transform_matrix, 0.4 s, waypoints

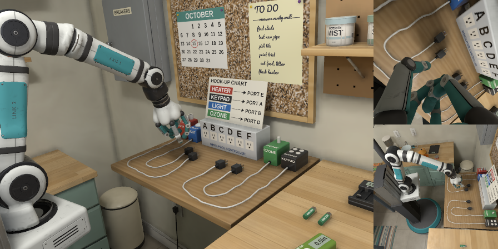R 576 -118 117, 37 -5 -93, -13 -99 0, 31, tips 0 -31 147, -20 7 93, 12 16 147, -12 16 147, 13 4 122. Camera -284 -790 522, 77 56 -32, 56 -82 -10
matrix: 0.920 -0.130 0.369 0.576 -0.121 -0.992 -0.049 -0.118 0.372 0.000 -0.928 0.117; gripper: 0.031; thumb: 0.000 -0.031 0.147; index: -0.020 0.007 0.093; middle: 0.012 0.016 0.147; ring: -0.012 0.016 0.147; little: 0.013 0.004 0.122

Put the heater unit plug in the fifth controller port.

matrix: 0.921 -0.130 0.368 0.634 -0.121 -0.992 -0.049 -0.135 0.371 0.000 -0.929 0.032; middle: 0.012 0.017 0.147; ring: -0.012 0.017 0.147; little: 0.014 0.004 0.121
